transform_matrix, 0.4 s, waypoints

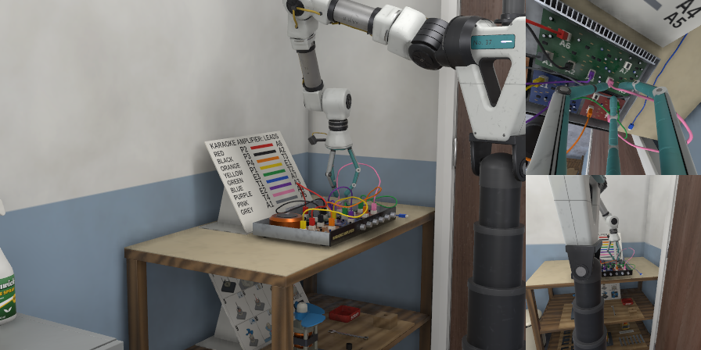R -64 -620 932, -12 -6 -99, -97 -20 13, 24, tips 0 -18 199, 16 9 200, -16 9 199. Base. Camera 1673 1066 1345, -64 -76 -15, -76 64 0
matrix: 0.204 -0.972 -0.116 -0.064 -0.978 -0.198 -0.065 -0.620 0.040 0.127 -0.991 0.932; gripper: 0.024; thumb: 0.000 -0.018 0.199; index: 0.016 0.009 0.200; middle: -0.016 0.009 0.199
base: 0.000 0.000 0.000

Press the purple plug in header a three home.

matrix: 0.263 -0.962 0.074 -0.025 -0.965 -0.263 0.019 -0.611 0.001 -0.076 -0.997 0.929; index: 0.015 0.009 0.200; middle: -0.015 0.009 0.199
